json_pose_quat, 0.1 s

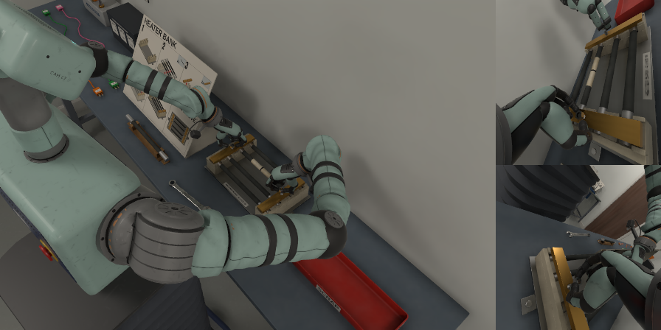R 450 -137 73, 0 0 -100, -43 90 0, 2, tips 15 28 90, 17 48 91, 6 38 53. L 487 88 61, 0 0 -100, -69 72 0, 10, tips 14 -23 90, 14 -56 92, 6 -36 63. Base. Camera -108 -540 1011, 46 44 -77, 68 -74 -1
{"right": {"position": [0.450, -0.137, 0.073], "rotation": [0.000, -0.223, 0.975, 0.000], "gripper": 0.002, "thumb": [0.015, 0.028, 0.090], "index": [0.017, 0.048, 0.091], "middle": [0.006, 0.038, 0.053]}, "left": {"position": [0.487, 0.088, 0.061], "rotation": [0.000, 0.372, -0.928, 0.000], "gripper": 0.010, "thumb": [0.014, -0.023, 0.090], "index": [0.014, -0.056, 0.092], "middle": [0.006, -0.036, 0.063]}, "base": [0.000, 0.000, 0.000]}

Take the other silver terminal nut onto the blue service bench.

{"right": {"gripper": 0.000, "thumb": [0.016, 0.035, 0.087], "index": [0.017, 0.040, 0.087], "middle": [0.006, 0.038, 0.052]}, "left": {"position": [0.487, 0.088, 0.060], "rotation": [0.000, 0.376, -0.927, 0.000], "gripper": 0.003, "thumb": [0.014, -0.028, 0.090], "index": [0.014, -0.051, 0.092]}}
